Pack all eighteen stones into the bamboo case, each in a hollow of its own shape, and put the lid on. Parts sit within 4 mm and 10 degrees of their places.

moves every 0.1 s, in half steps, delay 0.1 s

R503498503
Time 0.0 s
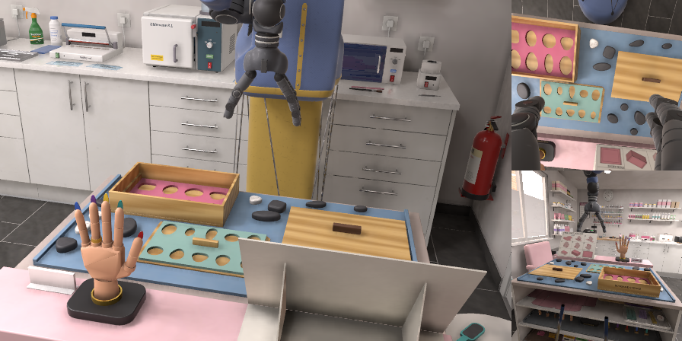C524 R508603577500600500599500487152t500408677i515590678m485590678e433487652

R503498503 B502503502
B508512508
B516524515
B523534522
B528543528
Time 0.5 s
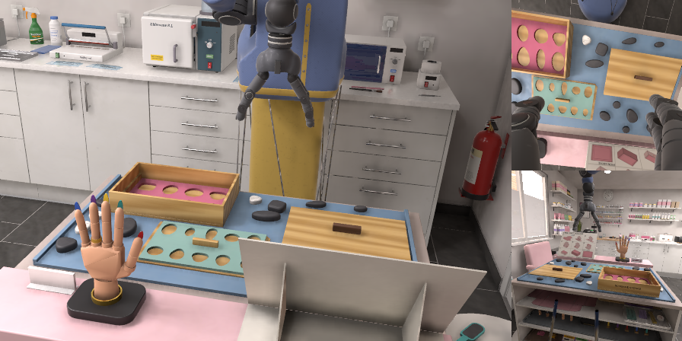C524 R520603571501600500599499490152t500408677i515590678m485590678e441488645

B531549532
B533552534
B532551533
B530547531
B526541527
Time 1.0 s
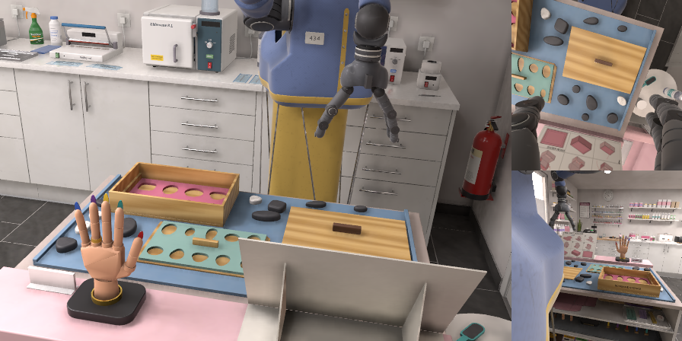C524 R575603549500600500600500503152t500408677i515590678m485590678e488487611

B520532521
B513520514
B506509507
hold
hold
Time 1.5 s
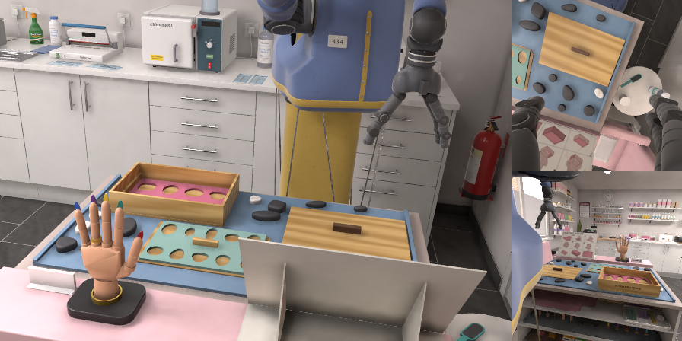C524 R594603544499600500600501507152t500408677i515590678m485590678e504487602

hold
hold
hold
hold
hold
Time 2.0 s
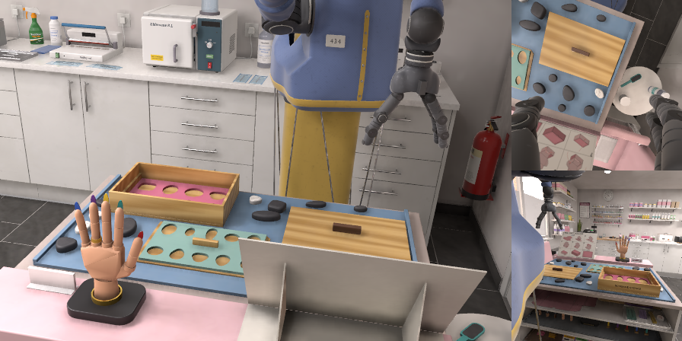C524 R593604544500600500600500507152t500408677i515590678m485590678e505487602

hold
hold
hold
hold
R503500503e504502493
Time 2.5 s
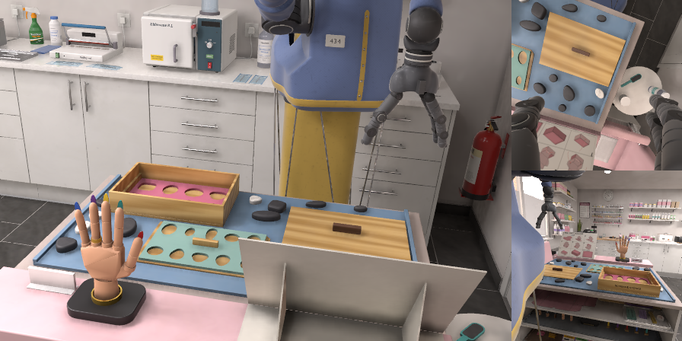C524 R593603544500600500600500507152t500408677i515590678m485590678e504487602

Re501498490
Re502494489
Re501492487
R503498503e502490486
Re503488484
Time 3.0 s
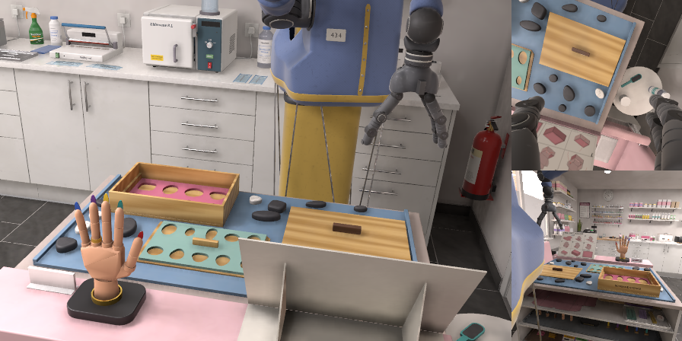C524 R593603544500600500600500507152t500408677i515590678m485590678e504484600

Re503488484
Re502488486
Re502488486
Re502490486
Re502490489
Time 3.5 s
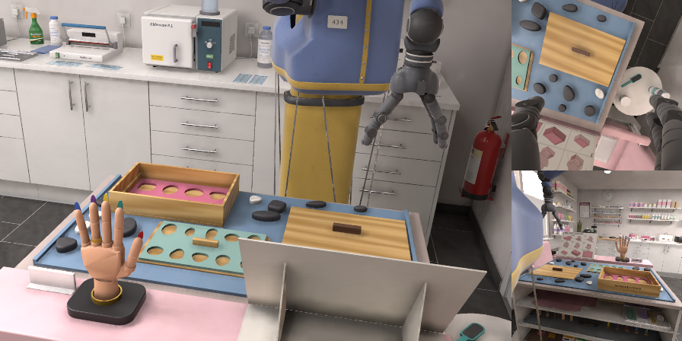C524 R593604544500600500600500507152t500408677i515590678m485590678e505479596

Re502492489
R503496503e501494490
Re502498491
R502496504
hold
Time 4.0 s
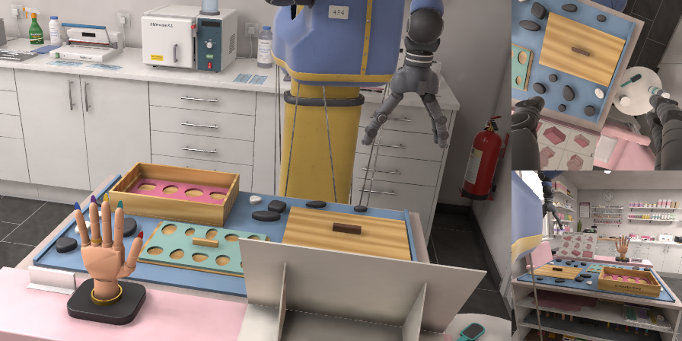C524 R593604544500600500600500507152t500408677i515590678m485590678e505477595

hold
hold
hold
R502508494t500505500i500495500m500495500
R502524486500498500500t500512500i500488500m500488500
R500546473500494500500
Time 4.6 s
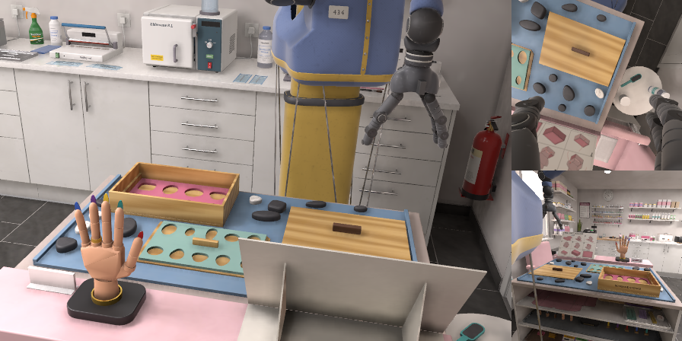C524 R593605543500600500600500508152t500411677i515587679m485587679e506479594

R499564462500490500500t500510499i500489499m500489499e524542479
R498576451498484499500t500508499i500489499m500489499
R498584445497478500500t500507500i500489500m500489500
R498588445497476500500t500506500i500488500m500488500
R498590445497474500500t500506500i500487500m500487500e527586473
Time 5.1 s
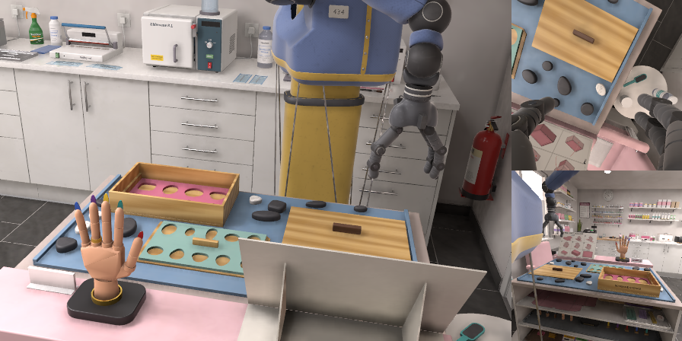C524 R592625530500600501598500522120t500426677i515569678m485569678e513492588

R496590444497474500500t500507500i500488500m500488500e528592474
R496590444498474499500t500508500i500488500m500488500e531596477
R496590444498474499500t500509500i500488500m500488500e533596481
R495590445497474500500t500509500i500488500m500488500e537594485
R496590444497474500500t500509500i500495500m500495500e543602487
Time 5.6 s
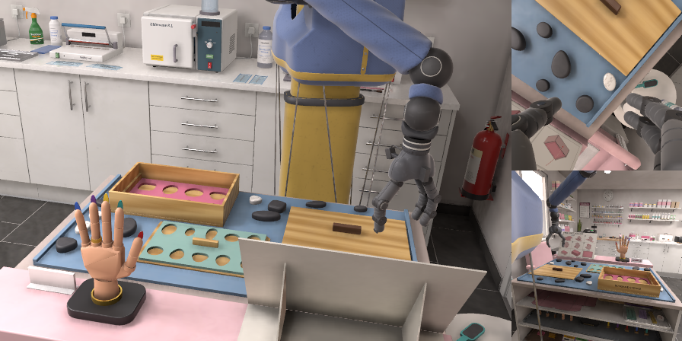C524 R591650514500600501589499545091t500437677i515551678m485551678e522516582

R498588445497474500500t500510500i500495500m500495500e550602491
R498584451497480500500t500510500i500496500m500496500e552606495
R497574455497486500500t500511500e551598502
R497554468t500503500i500496500m500496500e547570504
R499532480t500512498i500489498m500489498
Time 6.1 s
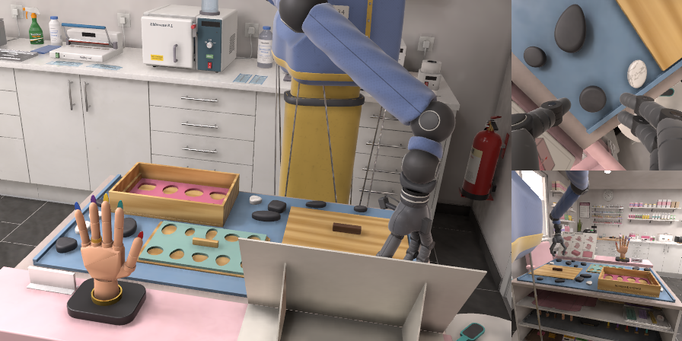C524 R590671501500600502580499560071t500450677i515544678m485544678e532536581

R499510492t500502500i500499500m500499500
R502504501497498500500t500502500i500502500m500502500
Ri500506501
hold
R502496501
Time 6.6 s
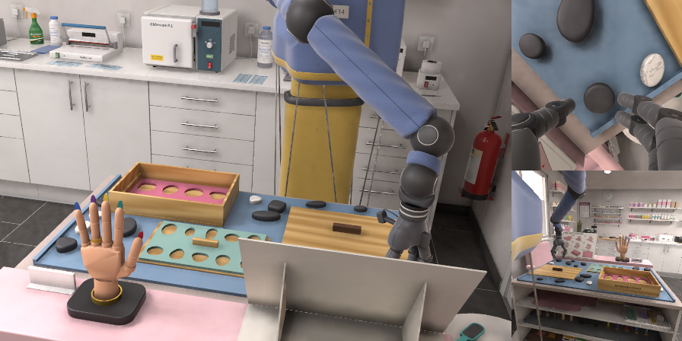C524 R589676498500600500579500561064t500456676i515543678m485542678e535540582

hold
R503494503
R505494504
hold
R502496504
hold
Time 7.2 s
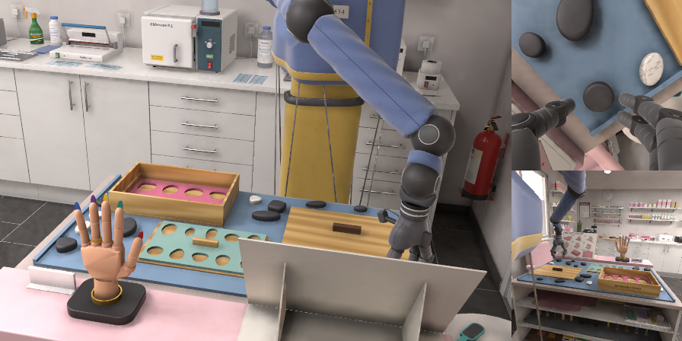C524 R590675498500600500579500561064t500456676i515543678m485542678e535540582

hold
R499506502
R497518500500502500500
R499530502
R502536504e520556507
R502530504e517554507
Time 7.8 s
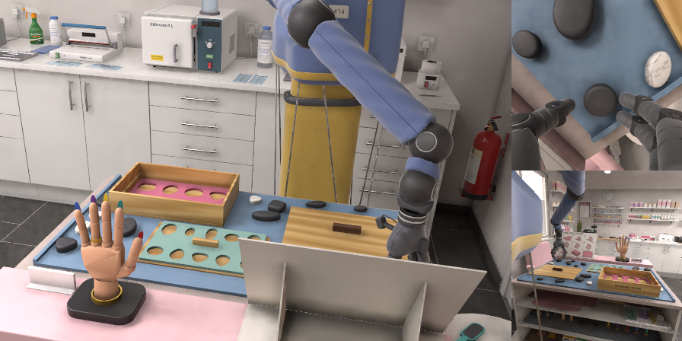C524 R590681497500600500580500561064t500456676i515543678m485542678e537546582

R499520504
R500508503
hold
hold
R502498504t500505500i500495500m500495500
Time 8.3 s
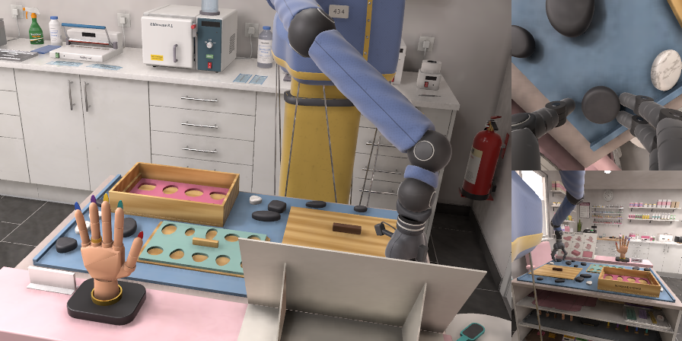C524 R589684498500600500580500561064t500456676i515543678m485542678e537549583

R500494503
R500494503
Rt500505500i500501500m500496500
Rt500505500m500495500
hold
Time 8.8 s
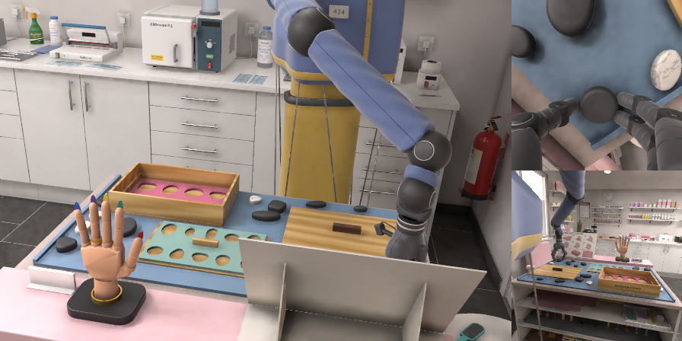C524 R589683497500600500580500561055t500461676i515540678m485537678e537549583

Rt500505500m500501500
Rt500506498i500494499m500496499
Rt500513497i500488499m500489498
R502496504t500518494i500484497m500483496
Rt500517495m500483496
Rt500519495i500485497m500483496
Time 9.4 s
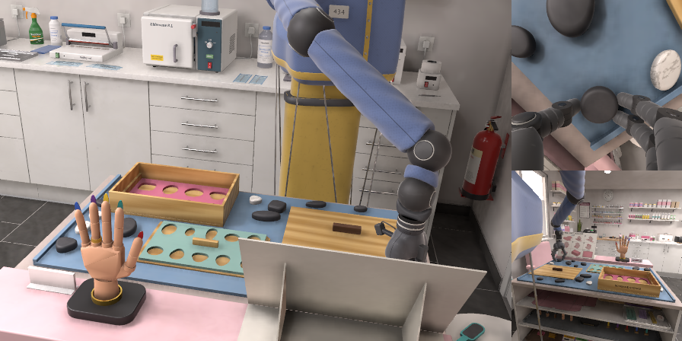C524 R589683498500600500580500561049t500466676i515538678m485535678e537549583

hold
R500494503
R500482503
R499466507
R488446516
R473430527500502500500
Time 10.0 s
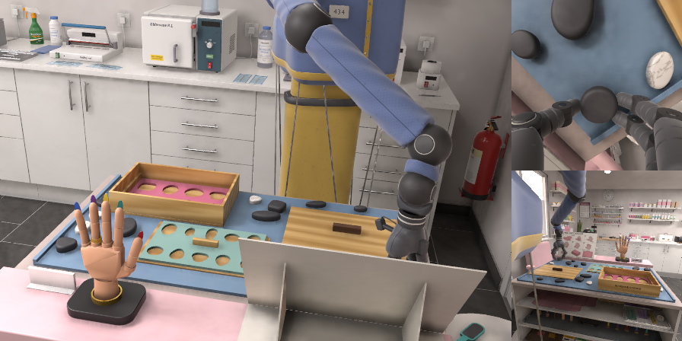C524 R589677499500600500580500561048t500466676i515538678m485535678e532544582

R454422540500504500500
R445424553500506500500
R435440562502508501500e401450506
R428458570503508500500
R422480573503510500500
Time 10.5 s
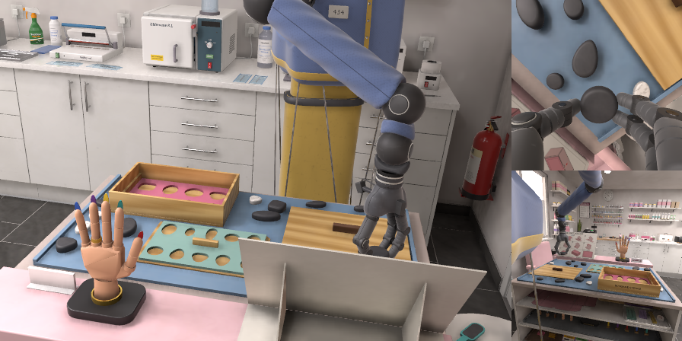C524 R575662511500600499583501556048t500466676i515538678m485535678e509530582

R418492575503512500500
R418498577503512500500e405492526
R420496576502512501500
R421496577502512501500
R420498579503512500500
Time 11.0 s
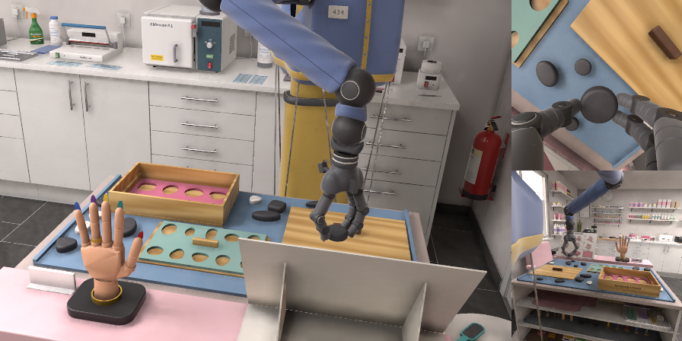C524 R551660533500600499589501546048t500466676i515538678m485535678e474524592

R420498576503512500500
R421496574502512501500e414498544
R421496574502512501500e417498546
R421496574502510501500e414500552
R421498574503510500500e417502555
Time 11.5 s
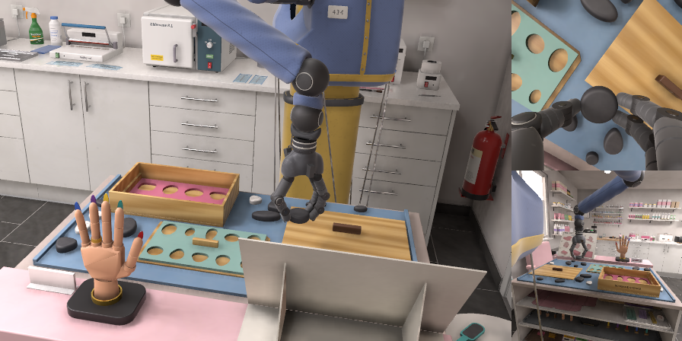C524 R531660551500600499593500537048t500466676i515538678m485535678e454524602

R423498576503512500500e419504559
R421496574502512501500e422504562
R421498577502512501500e418506569
R420496576500512500500e421506574
R423496576500512500500e423504579
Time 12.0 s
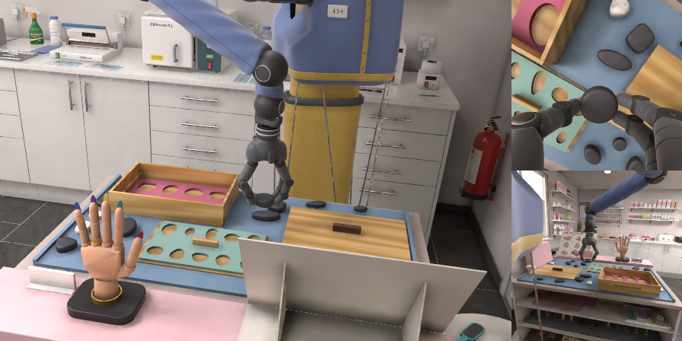C524 R507660573500600499597500526048t500466676i515538678m485535678e426524624

R423496576502512501500e424506583
R421494574502512501500e430506585
R421498574502512501500
R421496574502512501500
R420496576502510501500
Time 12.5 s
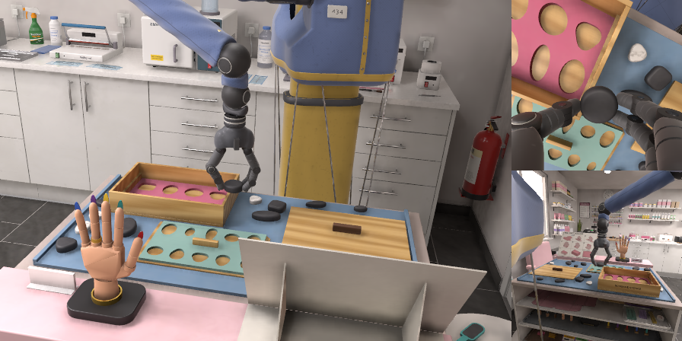C524 R486660593500600500599500515048t500466676i515538678m485535678e407526648

R423498576500510500500
R423502576500508500500
R423506576502508501500
R429510568
R439510561
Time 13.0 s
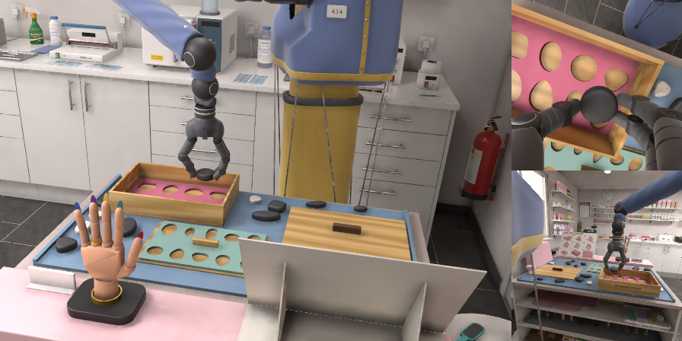C524 R465662613500600500600500508048t500466676i515538678m485535678e392532679

R456508544502502501500
R472504529
R487500515
hold
R502496501
